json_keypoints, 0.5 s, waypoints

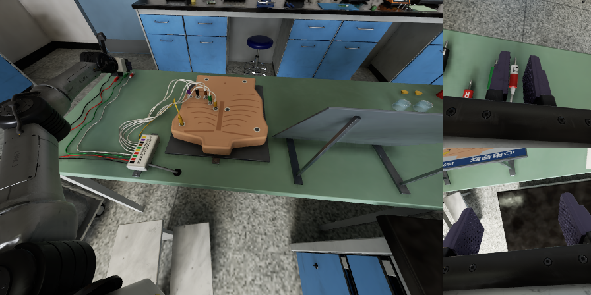R 584 -398 399, 37 21 -91, 50 -87 0, 94. L 582 839 54, 76 41 -50, 47 -88 0, 20. Camera 220 39 428, 47 31 -83, 55 -84 0
{"right": {"points": [540.2, -423.3, 507.9, 555.6, -348.3, 399.3, 612.8, -446.9, 399.1]}, "left": {"points": [491.1, 789.4, 114.6, 591.9, 821.1, 54.2, 573.0, 856.3, 54.4]}}

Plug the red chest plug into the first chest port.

{"right": {"points": [540.2, -423.3, 507.9, 555.6, -348.3, 399.3, 612.8, -446.9, 399.2]}, "left": {"points": [492.4, 785.3, 81.7, 592.9, 817.9, 21.4, 573.7, 852.9, 21.6]}}
